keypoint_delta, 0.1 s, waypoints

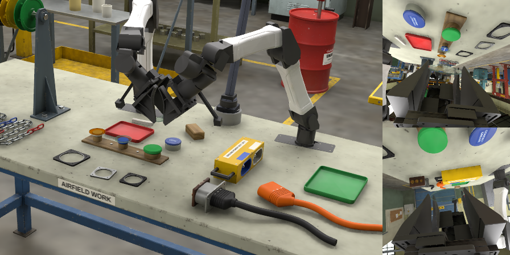R -60 732 1802, 71 63 -32, 39 2 92, 71. L -17 731 1782, -67 69 28, -42 -3 -91, 71. Camera 876, 2 39 92, 100 -6 0

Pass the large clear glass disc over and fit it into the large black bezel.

R492514503513485500509483492 L499500500502499505499499497
